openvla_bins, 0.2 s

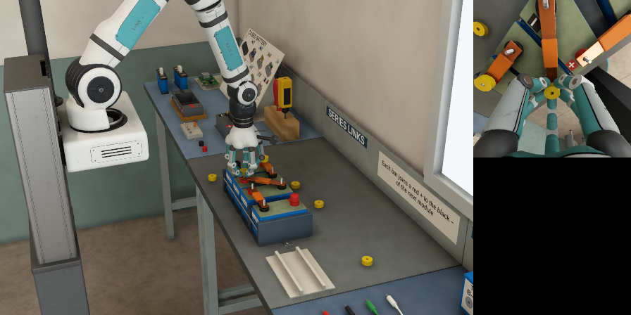R 23 38 1921, 3 90 44, -99 10 -14, 22, tips 0 -19 146, 17 -6 146, 11 15 146, -11 15 146, -17 -6 146. Base. Camera 1858, -3 -90 -44

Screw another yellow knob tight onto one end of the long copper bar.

128 131 129 128 128 128 11 128 128 128 128 128 128 128 128 128 128 128 128 128 128 128 128 128 128
